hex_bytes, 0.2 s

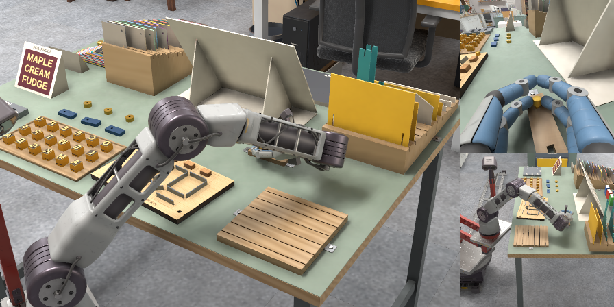R 54 875 1480, -62 31 72, 76 1 65, 0, tips 18 -7 146, 18 6 146, -18 13 147, -18 -14 147. Base. Camera 1758, -1 53 85, 100 3 0

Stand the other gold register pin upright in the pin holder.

7F28027DB800800800FFF800800800800800800800800800800800800800800800
